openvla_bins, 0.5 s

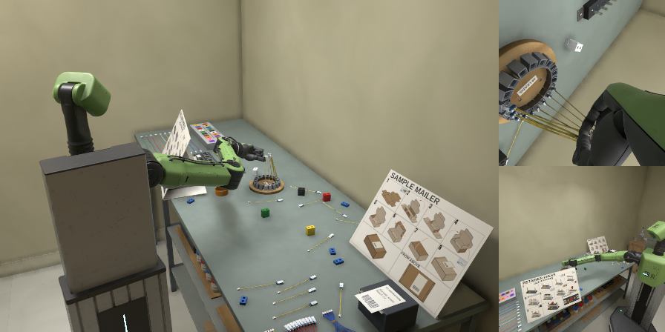R 77 -26 1955, 96 29 1, 5 -18 98, 0, tips 17 39 106, 19 52 108, 6 44 71, -10 40 63. Base. Camera 913, -1 -91 -41

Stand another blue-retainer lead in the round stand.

125 130 129 126 127 131 1 128 128 128 128 128 128 128 128 128 128 128 128 128 128 128
